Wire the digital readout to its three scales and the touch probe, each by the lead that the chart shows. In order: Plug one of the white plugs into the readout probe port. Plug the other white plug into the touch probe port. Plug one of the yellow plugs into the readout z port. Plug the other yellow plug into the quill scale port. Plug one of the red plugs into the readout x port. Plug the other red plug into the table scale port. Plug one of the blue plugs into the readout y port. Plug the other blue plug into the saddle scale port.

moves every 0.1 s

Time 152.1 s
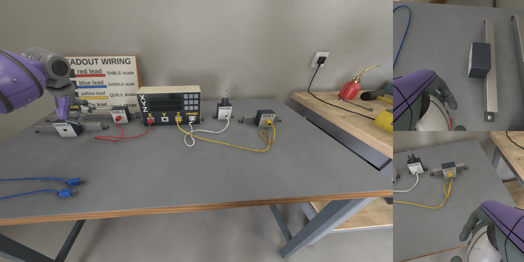C535 R581531294441579486537543583016t517526607i517568608m506544575r490540566e619523216 L391568373528577557573444540015t517475606i517431607m506457574r490460566e389527283

B524465546
B524466545
B523468544
B521471541
B519474536
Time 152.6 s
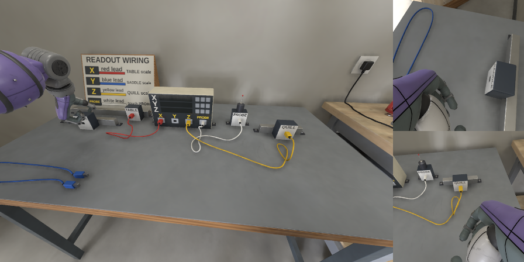C535 R581531294441579486537543582016t517526607i517568608m506544575r490540566e619523217 L391568373528577557573444540015t517475606i517431607m506457574r490460566e389527282

B515478529
B512482523
B508487516
B504493509
hold
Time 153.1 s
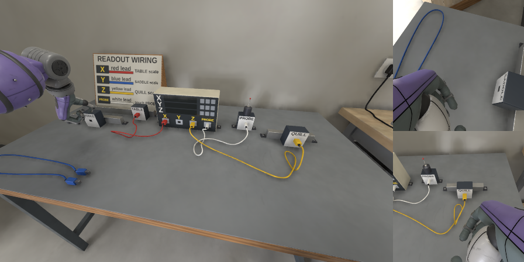C535 R581531294440579486537543582016t517526607i517568608m506544575r490540566e620523219 L391568373528577557573444540015t517475606i517431607m506457574r490460566e390527282

hold
hold
hold
hold
hold
hold
